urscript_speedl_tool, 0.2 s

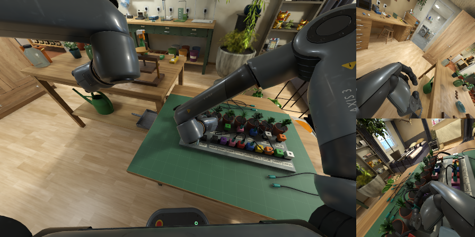R 135 435 414, -6 50 86, 98 18 -3, 0, tips 18 34 108, 25 56 108, 6 45 64, -14 43 56. L -254 182 372, -21 40 89, 90 -27 33, 5, tips 17 -31 108, 25 -61 109, 6 -44 75, -13 -40 66. Base. Head -1 47. Camera 527, 0 74 68, 100 0 0

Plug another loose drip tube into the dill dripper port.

speedl(in_tool([-0.017, 0.001, 0.027, 0.03, -0.03, -0.02]), a=5) # right
rq_move(254) # right
set_thumb([-0.003, 0.013, -0.010]) # right
set_index([-0.005, 0.000, 0.005]) # right
set_middle([0.000, 0.000, 0.000]) # right
set_ring([0.000, 0.000, 0.000]) # right
speedl(in_tool([0.000, 0.000, 0.000, 0.00, 0.00, 0.00]), a=5) # left
rq_move(243) # left
set_thumb([0.000, 0.000, 0.000]) # left
set_index([0.000, 0.000, 0.000]) # left
set_middle([0.000, 0.000, 0.000]) # left
set_ring([0.000, 0.000, 0.000]) # left
set_base([0.000, 0.000, 0.00])
set_head([0.00, 0.00])
